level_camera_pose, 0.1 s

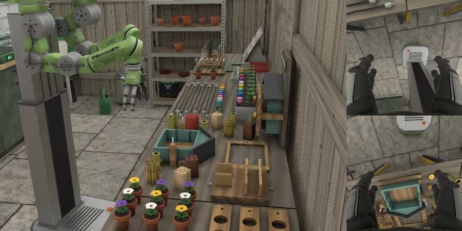R -183 557 1661, 0 100 0, 36 0 93, 126, tips 18 -74 147, 18 74 147, -18 74 147, -18 -74 147. L -226 558 2033, 0 100 0, -36 0 -93, 126, tips 18 74 147, 18 -74 147, -18 -74 147, -18 74 147. Base. Camera 771, -1 35 94, 100 3 0
R454639665500600500536500593126t500500500i500500500m500500500r500500500 L443639758500600500464500407126t500500500i500500500m500500500r500500500 B500500500

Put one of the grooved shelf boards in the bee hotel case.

B541470512
